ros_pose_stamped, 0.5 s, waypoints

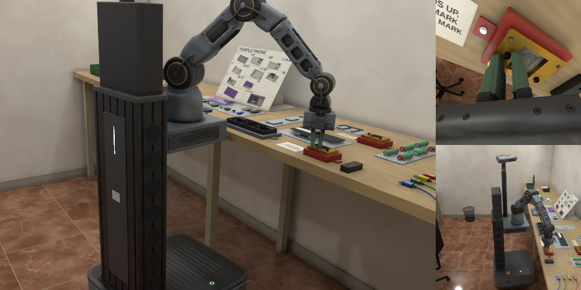R 250 -437 44, 0 0 -100, 58 -82 0, 12. Base. Camera -895 -1142 422, 67 68 -29, 72 -69 4
pose: {position: {x: 0.2502, y: -0.4367, z: 0.0438}, orientation: {x: 0.953, y: 0.302, z: -0.003, w: 0.001}}
gripper: {position: 0.0122}
base: {forward: 0.0000, left: 0.0000, turn_left: 0.000}

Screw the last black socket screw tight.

pose: {position: {x: 0.2630, y: -0.4436, z: 0.0438}, orientation: {x: 0.668, y: 0.745, z: -0.002, w: -0.002}}
